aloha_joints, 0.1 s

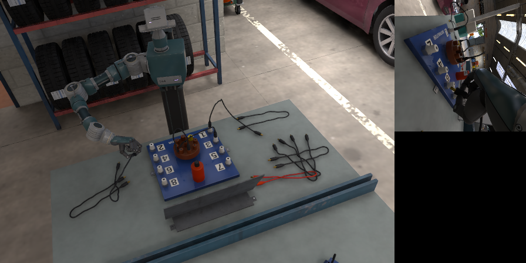R joints 72 65 -79 96 137 -48 -111, 559 -157 92, 52 37 -77, -31 92 23, 2, tips 19 36 105, 18 62 107, 6 45 63, -10 42 56, -22 41 51. Torso joints 684. Base. Camera 1705 208 1283, -73 -3 -68, 4 100 -9
[1.254, 1.135, -1.374, 1.678, 2.387, -0.843, -1.942, 0.02, 0.019, 0.036, 0.105, 0.018, 0.062, 0.107, 0.006, 0.045, 0.063, -0.010, 0.042, 0.056, -0.022, 0.041, 0.051, 0.684, 0.000, 0.000, 0.000]

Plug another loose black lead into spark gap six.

[1.205, 1.130, -1.353, 1.727, 2.436, -0.747, -2.137, 0.00, 0.020, 0.050, 0.097, 0.021, 0.046, 0.100, 0.006, 0.045, 0.064, -0.011, 0.042, 0.056, -0.021, 0.041, 0.051, 0.685, 0.000, 0.000, 0.000]
